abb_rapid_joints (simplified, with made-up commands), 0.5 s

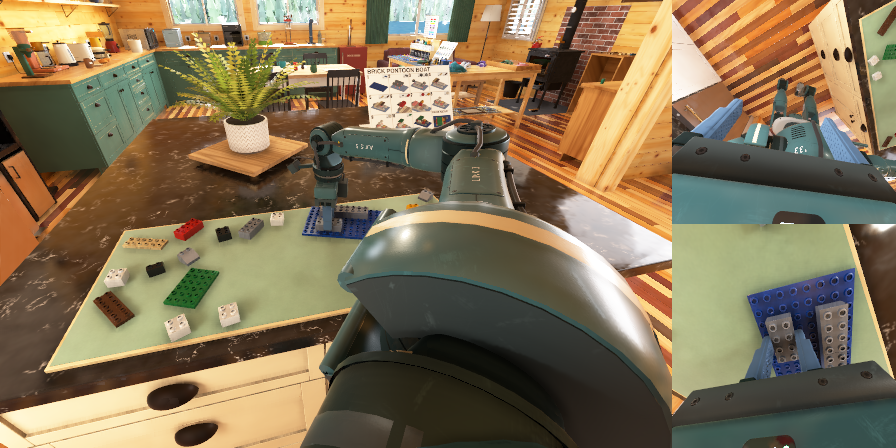R joints 99 90 -107 77 -88 81 -33, 357 -624 37, 1 0 -100, 33 -94 1, 31. L joints 163 30 -114 82 -31 115 -128, 310 167 487, 0 0 -100, 0 -100 0, 110. Torso joints 433. Base. Head -64 35. Camera 66 -76 459, 36 -74 -57, -90 -44 0
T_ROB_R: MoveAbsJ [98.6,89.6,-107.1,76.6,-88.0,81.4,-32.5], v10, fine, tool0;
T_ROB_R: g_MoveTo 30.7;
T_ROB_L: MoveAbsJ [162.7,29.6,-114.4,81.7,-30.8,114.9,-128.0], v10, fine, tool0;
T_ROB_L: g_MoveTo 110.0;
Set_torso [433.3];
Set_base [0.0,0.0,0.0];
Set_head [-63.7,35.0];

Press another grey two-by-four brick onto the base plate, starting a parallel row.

T_ROB_R: MoveAbsJ [98.5,89.6,-106.8,76.8,-88.1,82.2,-32.4], v10, fine, tool0;
T_ROB_R: g_MoveTo 45.7;
T_ROB_L: MoveAbsJ [162.7,29.4,-114.4,81.5,-30.8,115.1,-128.1], v10, fine, tool0;
Set_base [-0.2,0.1,0.0];
